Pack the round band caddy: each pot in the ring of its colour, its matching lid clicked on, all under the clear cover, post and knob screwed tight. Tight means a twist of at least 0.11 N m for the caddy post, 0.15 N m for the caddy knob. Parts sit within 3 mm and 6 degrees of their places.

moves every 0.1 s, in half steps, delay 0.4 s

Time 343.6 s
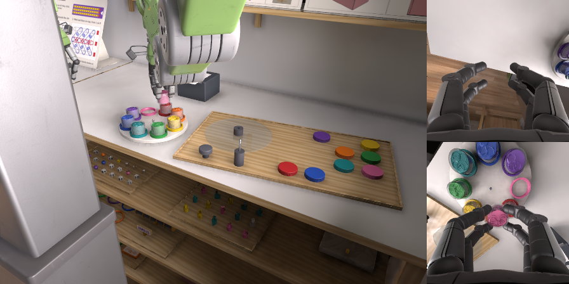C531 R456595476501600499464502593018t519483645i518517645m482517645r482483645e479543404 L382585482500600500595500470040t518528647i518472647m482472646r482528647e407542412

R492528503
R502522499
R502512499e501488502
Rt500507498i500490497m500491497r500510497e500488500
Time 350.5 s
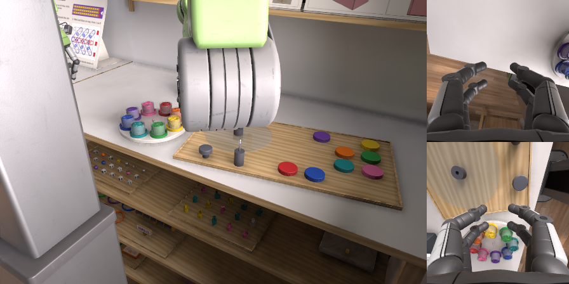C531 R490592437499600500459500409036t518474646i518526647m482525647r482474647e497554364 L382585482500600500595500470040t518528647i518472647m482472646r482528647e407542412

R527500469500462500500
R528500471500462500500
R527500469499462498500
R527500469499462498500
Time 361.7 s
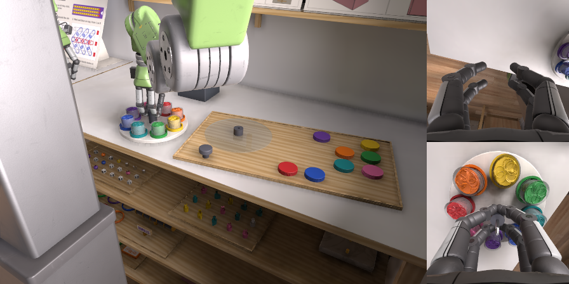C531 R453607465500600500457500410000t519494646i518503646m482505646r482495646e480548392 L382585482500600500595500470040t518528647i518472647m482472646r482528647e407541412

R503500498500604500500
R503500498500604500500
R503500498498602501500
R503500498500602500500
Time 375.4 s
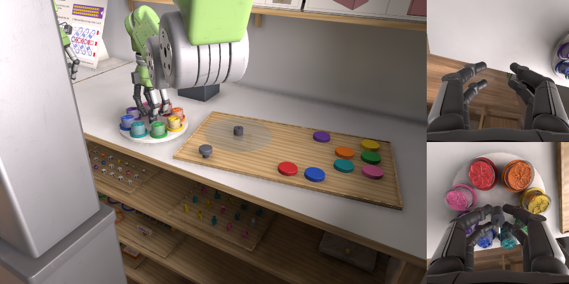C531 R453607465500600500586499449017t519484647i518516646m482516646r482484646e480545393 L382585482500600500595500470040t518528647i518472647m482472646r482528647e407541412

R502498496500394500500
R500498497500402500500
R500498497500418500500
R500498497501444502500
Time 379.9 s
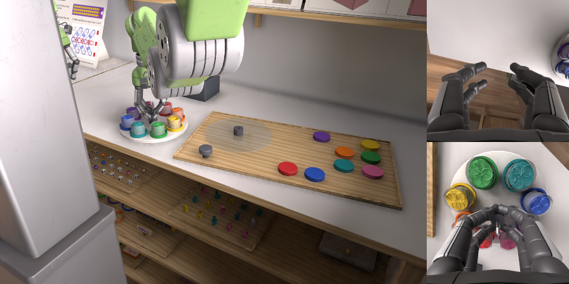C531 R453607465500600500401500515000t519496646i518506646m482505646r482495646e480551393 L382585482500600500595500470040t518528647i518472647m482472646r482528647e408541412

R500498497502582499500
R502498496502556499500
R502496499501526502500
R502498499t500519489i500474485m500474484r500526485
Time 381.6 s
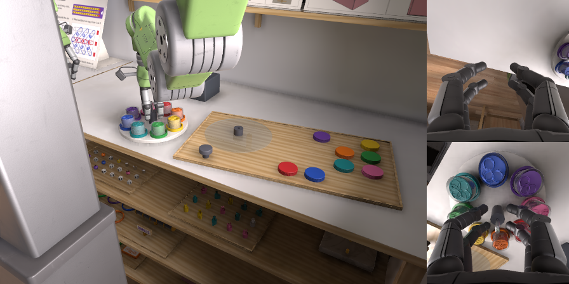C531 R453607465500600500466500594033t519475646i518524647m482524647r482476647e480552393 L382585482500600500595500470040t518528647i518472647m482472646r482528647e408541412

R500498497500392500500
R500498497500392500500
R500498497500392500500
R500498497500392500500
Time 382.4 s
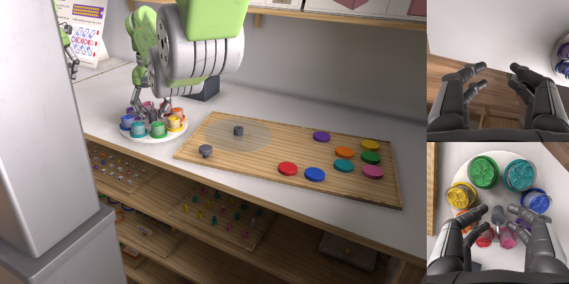C531 R453607465500600499404500473032t519476646i518524647m482524647r482476646e480550393 L382585482500600500595500470040t518528647i518472647m482472646r482528647e407541412

R515494486
R520496483502494499500
R515498486
R508498491
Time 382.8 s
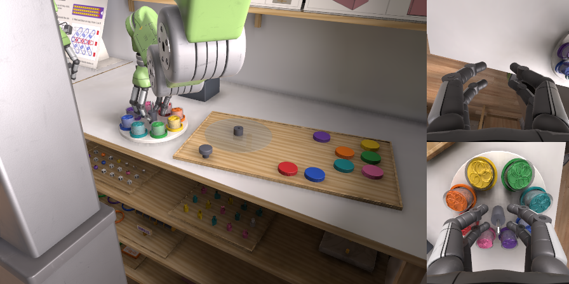C531 R453607465500600500437499422032t519476646i518524647m482524647r482476646e480549393 L382585482500600500595500470040t518528647i518472647m482472646r482528647e407541412

R505498496
hold
hold
hold
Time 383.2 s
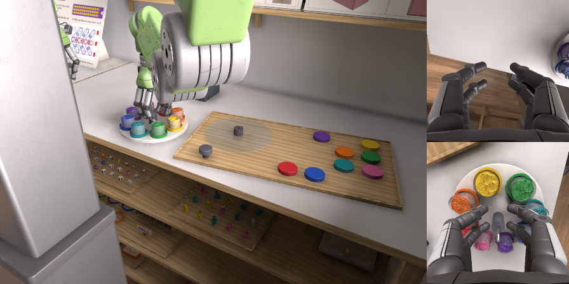C531 R456606462500600500440500420032t519476646i518524647m482524647r482476646e482551390 L383585482500600500595500470040t518528647i518472647m482472646r482528647e407541412

Rt500509500i500490500m500489499r500510500
Rm500486496r500513497
Ri500492500m500486496r500514496
Rm500484494r500516494
hold
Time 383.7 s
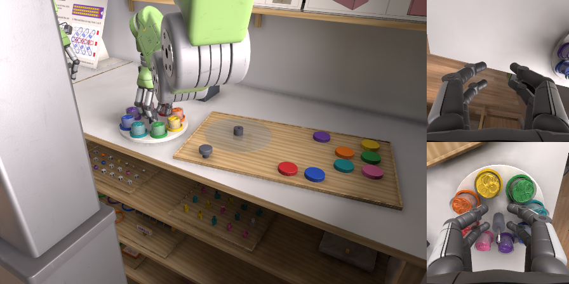C531 R457606462500600500439500420032t519477646i518524647m482524647r482476646e482551390 L382585482500600500595500470040t518528647i518472647m482472646r482528647e407541412

hold
hold
hold
hold
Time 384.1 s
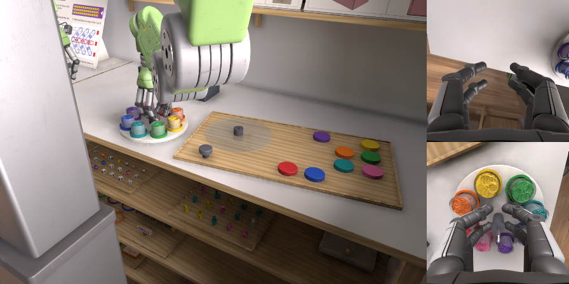C531 R457607462500600500440500420014t519485646i518515647m482519646r482482646e482551390 L382585482500600500595500470040t518528647i518472647m482472646r482528647e407541412

R499498496500510500500
R498498494500522500500
R498498494500530500500
R498498494500534500500
R495498494501538502500
R495498494501538502500
R496498495500536500500
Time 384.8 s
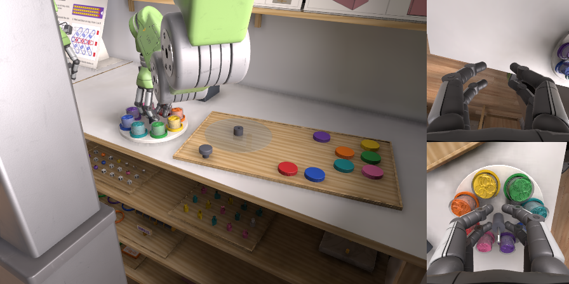C531 R456607462501600500431500427014t519485646i518515647m482519646r482482646e482552390 L382585482500600500595500470040t518528647i518472647m482472646r482528647e407541412

R496498495500536500500
R496496495500538500500
R495498496500538500500
R495498496500538500500
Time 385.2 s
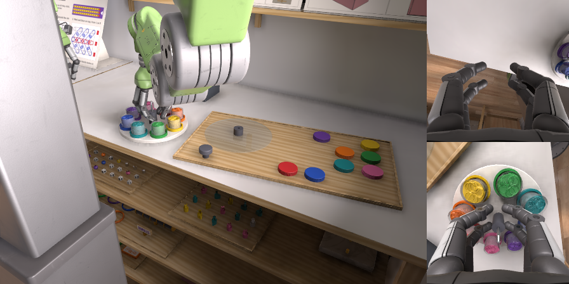C531 R455607461500600500414500450014t519485646i518515647m482519646r482482646e482553389 L382585482500600500595500470040t518528647i518472647m482472646r482528647e408541412

R495496496500536500500
R495498496500536500500
R495498496501538502500
R496498498501538502500
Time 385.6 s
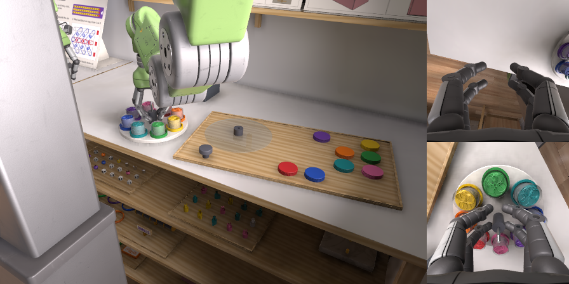C531 R454607461500600500403500476014t519485646i518515647m482519646r482482646e481553389 L382585482500600500595500470040t518528647i518472647m482472646r482528647e407541412

R494498499500536500500
R494498499500536500500
R494498499500538500500
R494496499500538500500
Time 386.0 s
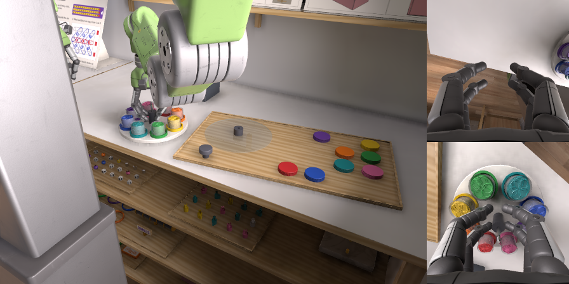C531 R453607461500600500400500505014t519485646i518515647m482519646r482482646e481554389 L382585482500600500595500470040t518528647i518472647m482472646r482528647e407541412

R496498501500536500500
R496498501502536499500
R496496501502538499500
R496498501501538502500
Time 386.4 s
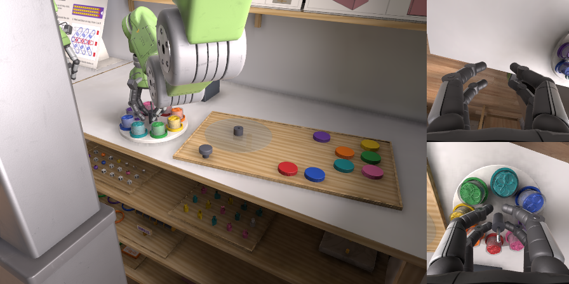C531 R452607461500600499406500533014t519485646i518515647m482519646r482482646e480553390 L382585482500600500595500470040t518528647i518472647m482472646r482528647e407541412

R497498502501536502500
R497496502500536500500
R497496502500536500500
R497498502500538500500
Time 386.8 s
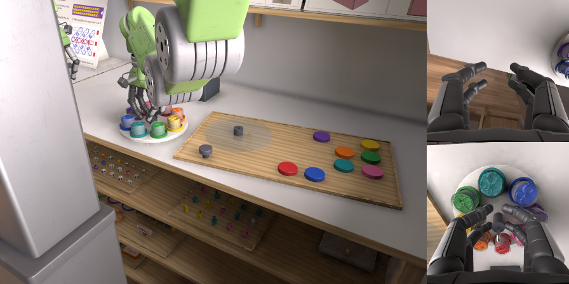C531 R450607461500600500419501559014t519485646i518515647m482519646r482482646e479553390 L382585482500600500595500470040t518528647i518472647m482472646r482528647e407541412

R497498502500538500500
R497498502503538500500
R497498502503536500500
R497498502500536500500
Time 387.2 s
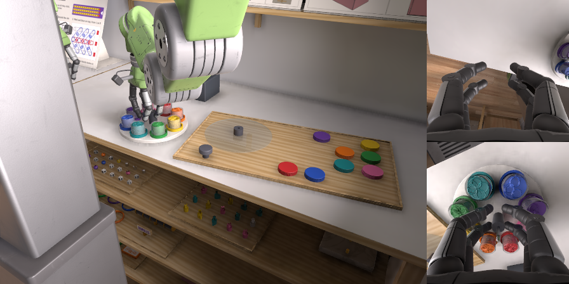C531 R450607462500600499438501579014t519485646i518515647m482519646r482482646e479552392 L382585482500600500595500470040t518528647i518472647m482472646r482528647e407541412

R496498501500538500500
R496498501500538500500
R496498501500538500500
R497496502501538502500
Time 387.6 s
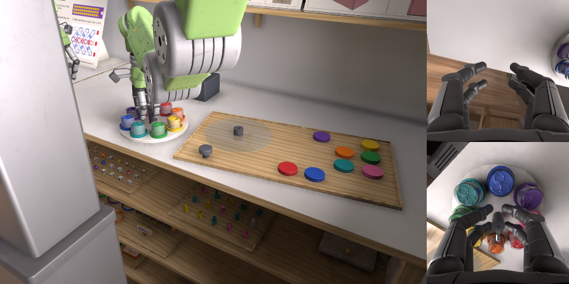C531 R449607464500600500463500593014t519485646i518515647m482518646r482482646e478552393 L383585482500600500595500470040t518528647i518472647m482472646r482528647e408541412

R497496502501536502500
R497498502500530500500
R498498501500524500500
hold
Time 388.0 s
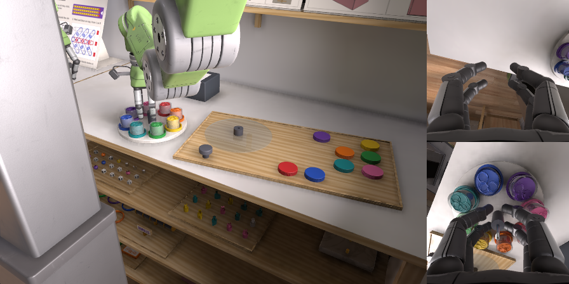C531 R449607465501600500492500600014t519485646i518515647m482517646r482483646e478551393 L382585482500600500595500470040t518528647i518472647m482472646r482528647e407541412

R499496498500504500500
hold
hold
hold
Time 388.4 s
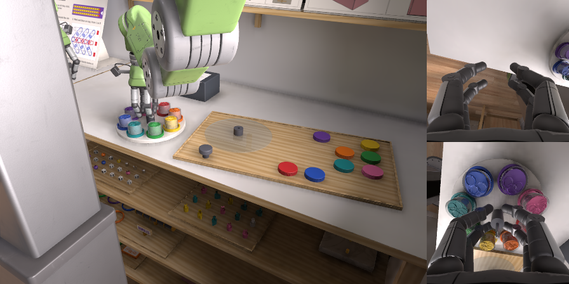C531 R449607466500600500513500599014t519485646i518515647m482515645r482483646e478551394 L383585482500600500595500470040t518528647i518472647m482472646r482528647e407541412

Rm500494498r500507498
Rm500499500r500501500
R499494498t500499500i500501500m500501500r500499500
Rt500498500i500502500m500502500r500499500
R500494497t500497500i500503500m500502499r500498499
R500494497t500496500i500504500m500503500r500498499
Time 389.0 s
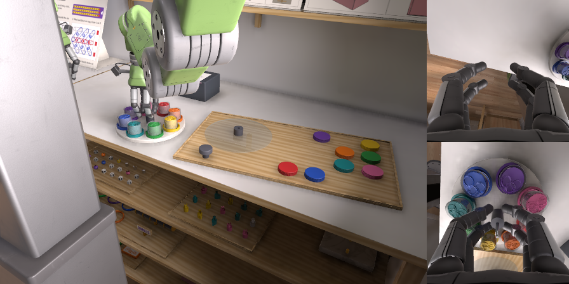C531 R449606466500600500514500599014t519485646i518515647m482515645r482483646e478551394 L382585482500600500595500470040t518528647i518472647m482472646r482528647e407541412

R502488496t500491500i500510500m500509501r500492500
R505482496500498500500t500487500i500514500m500515501r500486500
R520476493500490500500t500489500i500512500m500512501r500489500
R538472491500482500500r500494500
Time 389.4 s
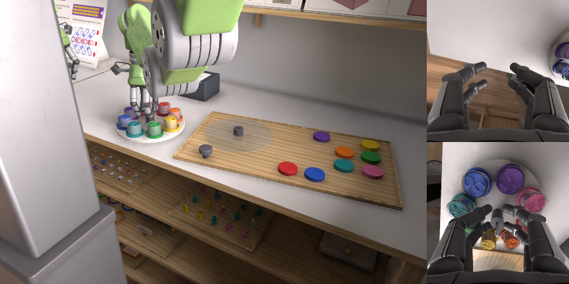C531 R448606466500600500513500599019t519482646i518517647m482518645r482480646e477551395 L382585482500600500596500470040t518528647i518472647m482472646r482528647e407541412

R560474487500476500500r500499500
R579482485500476500500
R592488483500476500500
R597492482499474498500
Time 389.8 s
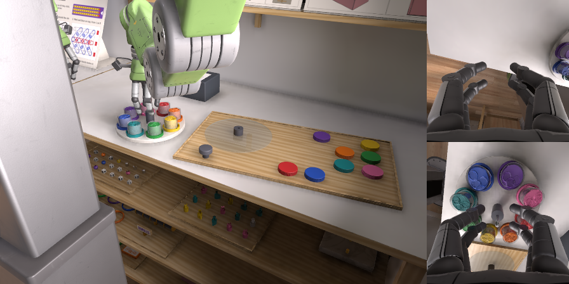C531 R453601465500600500506500600046t519469647i518531647m482531646r482468646e480551393 L382585482500600500595500470040t518528647i518472647m482472646r482528647e407541412

R598498481499476498500
R600500482499476498500
R601500481499476498500
R601500481499476498500
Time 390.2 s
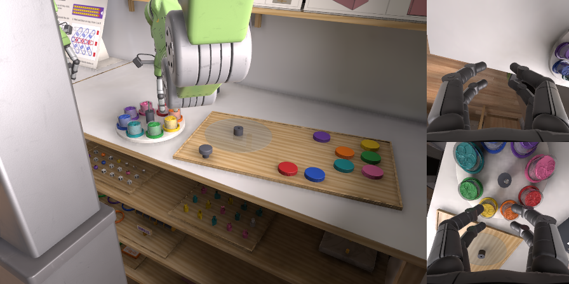C531 R472598462500600501487499599047t519468647i518532647m482532646r482468646e489555389 L383585482500600500595500470040t518528647i518472647m482472646r482528647e407541412

R601500481499476498500
R600500482499476498500
R600500482499476498500
R600500482499474498500
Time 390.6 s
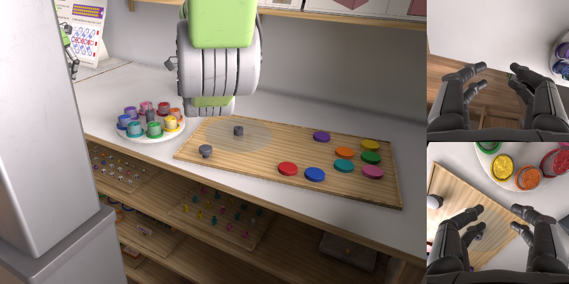C531 R494598458500600501469499595047t519468647i518532647m482532646r482468646e498557384 L382585482500600500596500470040t518528647i518472647m482472646r482528647e407541412

R598500481499476498500
R598498481500476500500
R598498481500476500500
R600498482500476497500
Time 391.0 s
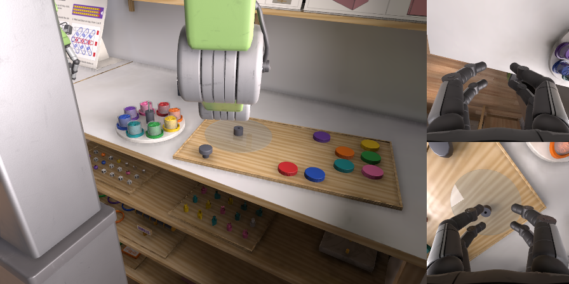C531 R516598455500600500452500588047t519468647i518532647m482532646r482468646e506557381 L382585482500600500595500470040t518528647i518472647m482472646r482528647e407541412

R600498482500476497500
R600500482502476499500
R598502481500476500500
R597502482499476498500
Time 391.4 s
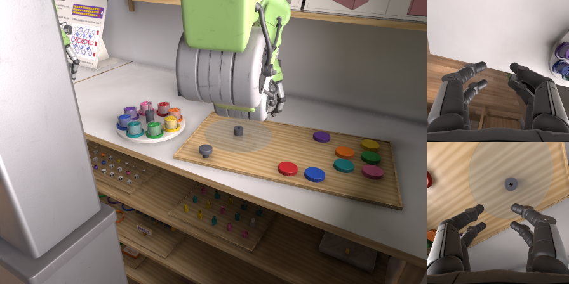C531 R538598451499600500436500577047t519468647i518532647m482532646r482468646e514555380 L382585482500600500595500470040t518528647i518472647m482472646r482528647e407541412

R595506483500476497500
R588512484500476497500
R569520485502478499500
R549528488502480499500
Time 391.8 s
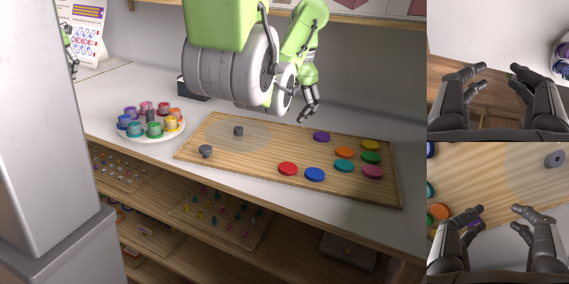C531 R559598447499600500423499564047t519468647i518532647m482532646r482468646e523552382 L383585482500600500595500470040t518528647i518472647m482472646r482528647e407541412

R525532493502488499500
R506530498
R499520498
R496512498
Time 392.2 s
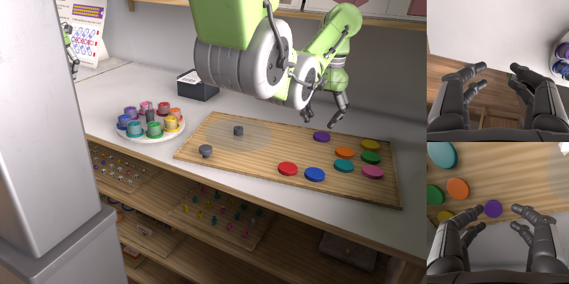C531 R575603444499600500413499549047t519468647i518532647m482532646r482468646e531550383 L383585482500600500595500470040t518528647i518472647m482472646r482528647e407541412

hold
R499502498
hold
hold
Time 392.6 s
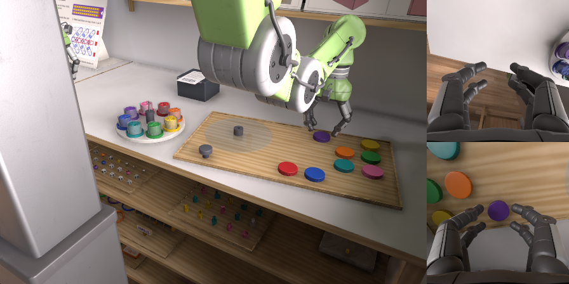C531 R576608444499600500412500548047t519468647i518532647m482532646r482468646e531552382 L383585482500600500595500470040t518528647i518472647m482472646r482528647e407541412

R502510499e504514505
R502522499e502516503
R500524497
R499520498
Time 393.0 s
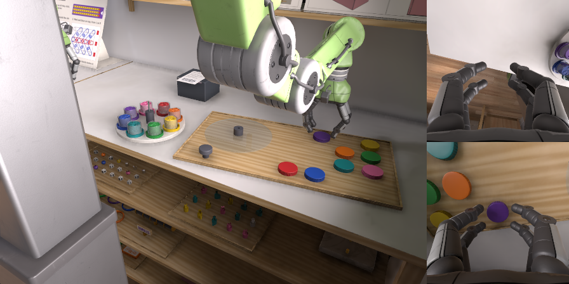C531 R576609445500600500412500548047t519468647i518532647m482532646r482468646e531552382 L383585482500600500595500470040t518528647i518472647m482472646r482528647e407541412

R498514497
hold
Ri500501500
hold
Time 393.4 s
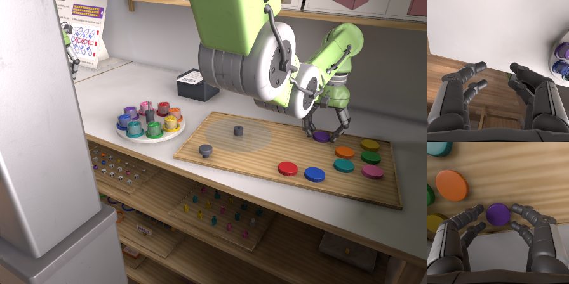C531 R576614445500600500412500548047t519468647i518531646m482532646r482468646e531554382 L383585482500600500595500470040t518528647i518472647m482472646r482528647e407542412

Rt500503500i500498500m500497500r500502500
R500502497t500508500i500492500m500492500r500508500
Rt500505500i500496500m500495500r500505500
R500500497t500512497i500482496m500483496r500518496
Rt500523491i500467487m500467487r500533487
Rt500530486i500459478m500459478r500540479
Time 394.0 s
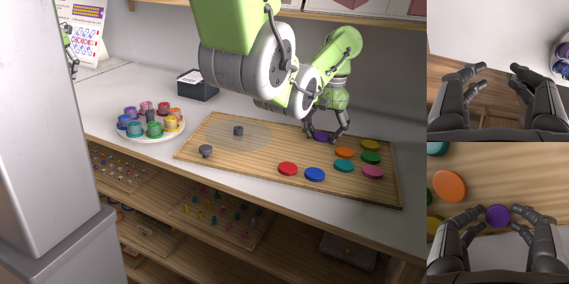C531 R576614445500600500412500548045t519470647i518531646m482531646r482468646e531554382 L382585482500600500595500470040t518528647i518472647m482472646r482528647e407542412

Rt499527487i500462480m500463480
Rt499526488m500464481r500538480
R499490498
R499480498
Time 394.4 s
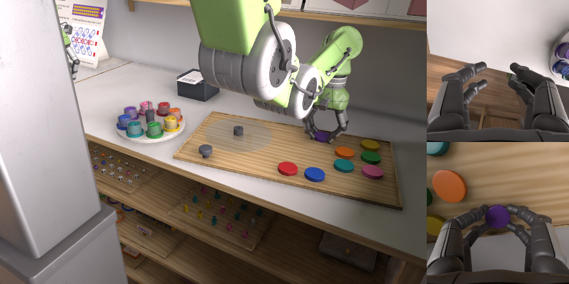C531 R576614445500600500412500548026t519479645i518521645m482520645r482478645e531554382 L383585482500600500595500470040t518528647i518472647m482472646r482528647e407542412

R496464498
R492452499
R477438503
R459430506t498524489i500464481m500465482r500537481
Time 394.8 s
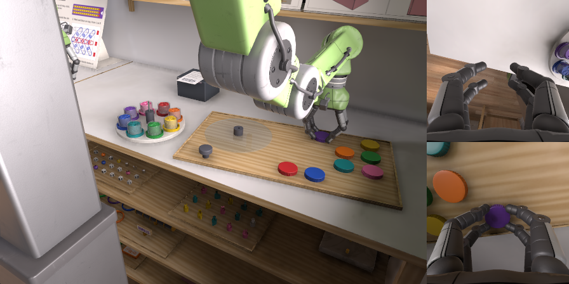C531 R576613445500600500412500548025t520480645i518521645m482520645r482478645e531554382 L383585482500600500595500470040t518528647i518472647m482472646r482528647e407542412

R437436510
R418450514
R406468518
R400482520
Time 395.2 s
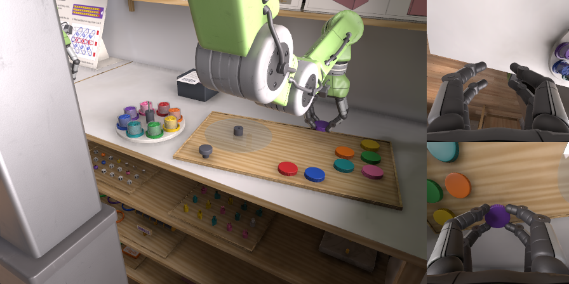C531 R573601445500600501412500548025t520480645i518521645m482520645r482478645e529552382 L383585482500600500595500470040t518528647i518472647m482472646r482528647e407542412

R399494519
R398498517498498501500
R398500517
R400498518
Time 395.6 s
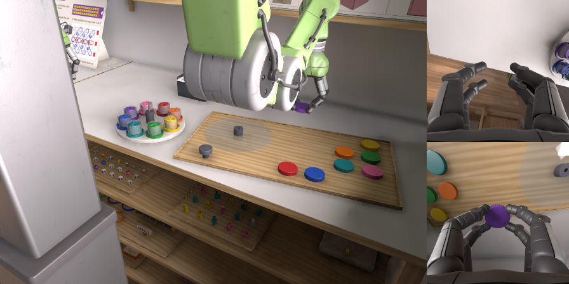C531 R555592449500600501412500548025t520479645i518521645m482520645r482479645e520551383 L382585482500600500595500470040t518528647i518472647m482472646r482528647e407542412

R400498518
R399500516
R400500518
R400498518
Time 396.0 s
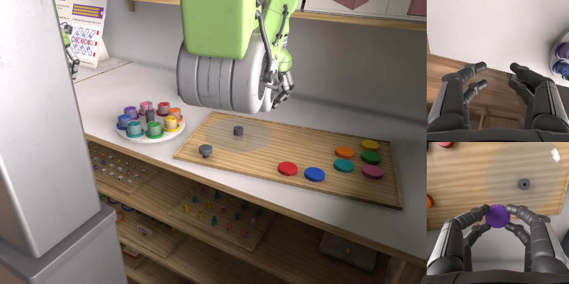C531 R532591454501600500412501548025t519479645i518521645m482520645r482479645e511553383 L382585482500600500595500470040t518528647i518472647m482472646r482528647e407542412

R400498518
R400498518e462486516 Le500502500
R400498518
R400498518i501463480m501465482r501537480
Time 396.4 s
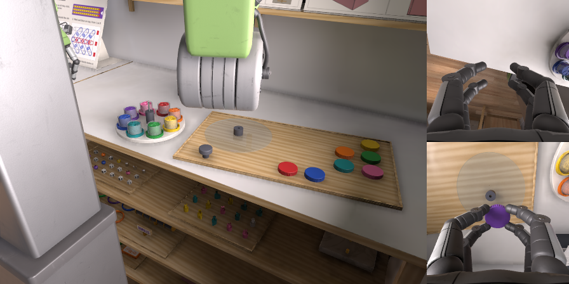C531 R510591458501600500412501548025t519479645i518521645m482520645r482479645e502553386 L382585482500600500595500470040t518528647i518472647m482472646r482528647e407542412

R401500515
R399498516
R400498518
R400498518
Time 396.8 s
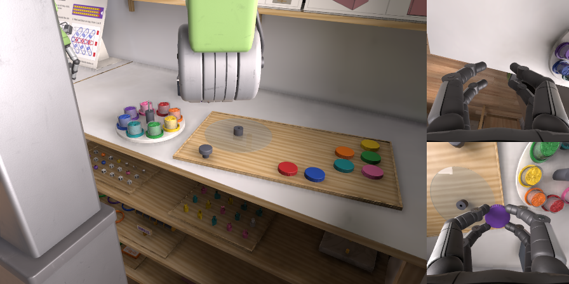C531 R487591463501600499412501548025t520479645i518521645m482520645r482479645e493551390 L382585482500600500595500470040t518528647i518472647m482472646r482528647e407542412

R400498518
R402500516
R405504517
R414510515
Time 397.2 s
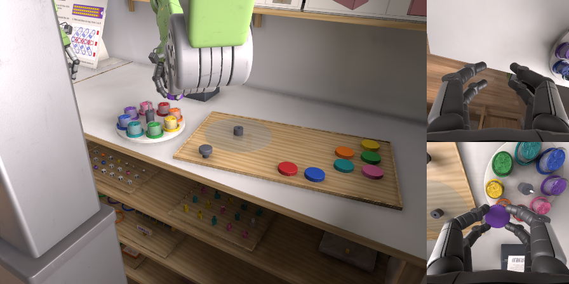C531 R465592467501600499412501548025t520479645i518521645m482520645r482479645e483547396 L382585482500600500595500470040t518528647i518472647m482472646r482528647e407542412

R431520512
R453528508
R478530504
R496530501
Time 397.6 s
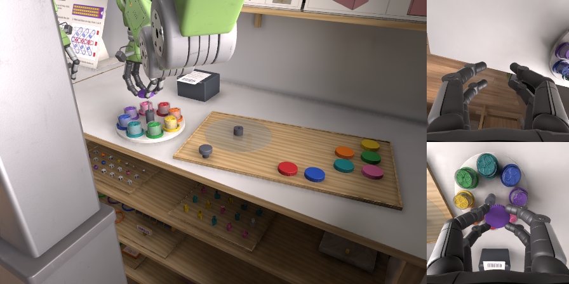C531 R443593472501600499412501548025t520479645i518521645m482520645r482479645e472540402 L382585482500600500595500470040t518528647i518472647m482472646r482528647e407542412

R503522498i501463480m501465482r501537480
R503512498i501463480m501465482r501537480
R502506496i501463480m501465482r501537480
Ri501463480m501465482r501537480
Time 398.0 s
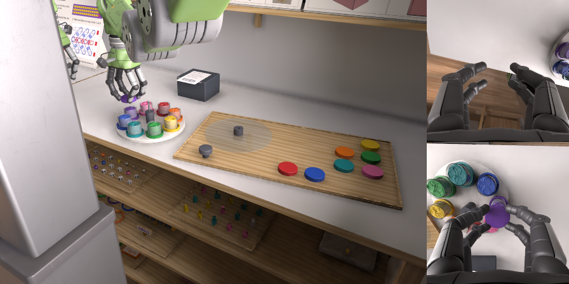C531 R434599473501600499412501548025t520479645i518521645m482520645r482479645e468536404 L382585482500600500595500470040t518528647i518472647m482472646r482528647e407542412

Ri501463480m501465482r501537480
Ri501463480m501465482r501537480
Ri501463480m501465482r501537480
Ri501463480m502465482r501537480
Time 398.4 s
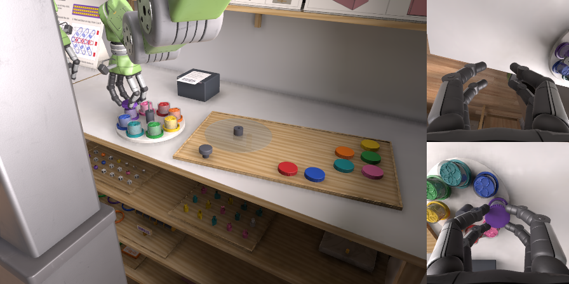C531 R434602473500600500412500548025t520479645i518521645m482520645r482479645e468537404 L382585482500600500595500470040t518528647i518472647m482472646r482528647e407542412

Ri502463480m502465482r502537480
R503496498i502463480m502465482r502537480
Ri502463480m502465482r502537480
Ri502463480m502465482r502537480
Ri502463480m502465482r502537480
Ri502463480m502465482r502537480
R500502497i502463480m502465482r502537480
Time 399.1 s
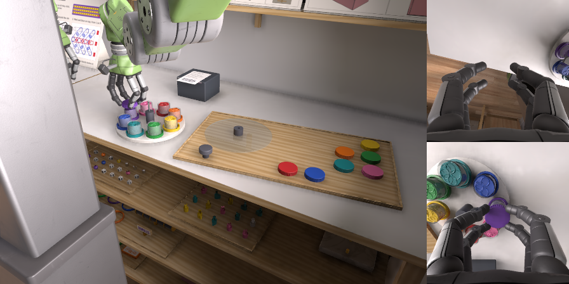C531 R434602474500600500412500548025t520479645i518521645m482520645r482479645e469537404 L382585482500600500595500470040t518528647i518472647m482472646r482528647e407542412

R500508497i502463480m502465482r502537480
R500512497i502463480m502465482r502537480
R499516496i502463480m502465482r502537480
R500512497i502463480m502465482r502537480
R502506496i502463480m502465482r502537480
Ri502463480m502465482r502537480
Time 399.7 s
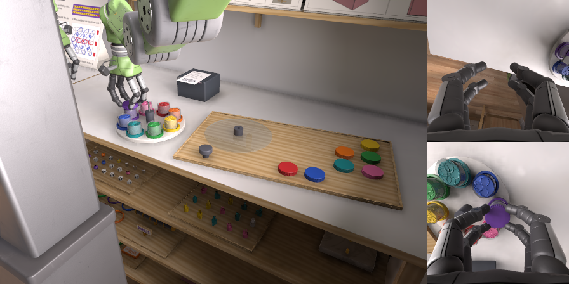C531 R434604474500600500412500548025t520479645i518521645m482520645r482479645e468537404 L382585482500600500595500470040t518528647i518472647m482472646r482528647e407542412

Ri502463480m502465482r502537480
Ri502463480m502465482r502537480
Rt498525489i502463479m502465482r502538479
Ri502462479m502464482r502538479e498504504
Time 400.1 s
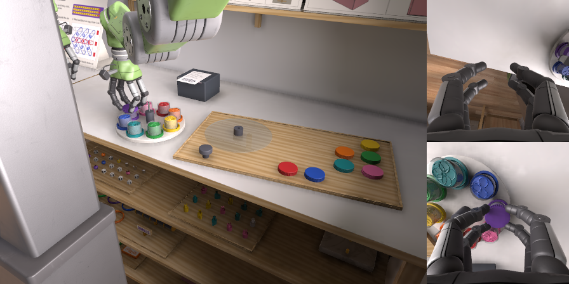C531 R434606474500600500412500547025t520479645i518521645m482520645r482479645e468537404 L382585482500600500595500470040t518528647i518472647m482472646r482528647e407542412

R500502497i502462479m502464482r502538479
R500504497i502462479m502464482r502538479
R502510496i502463479m502464482r502538479
R502516496i502463479m502464482r502538479
R502518496i502463479m502464482r502538479
